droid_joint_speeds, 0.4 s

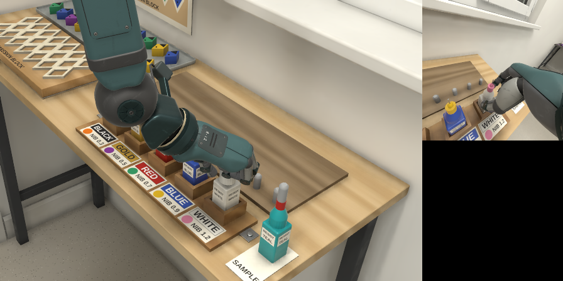R joints 17 54 116 -36 40, 595 -124 89, 35 30 -89, 67 -74 1, 22, tips 15 21 124, 15 72 125, 6 44 73. Torso joints 757. Camera 206 -633 606, 46 67 -58, 84 -53 6

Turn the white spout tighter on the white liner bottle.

[-0.09, -0.05, -0.41, 0.91, -1.22, 0.77, 0.000, 0.000, 0.000, 0.000, 0.000, 0.000, 0.000, 0.000, 0.000, 0.000]
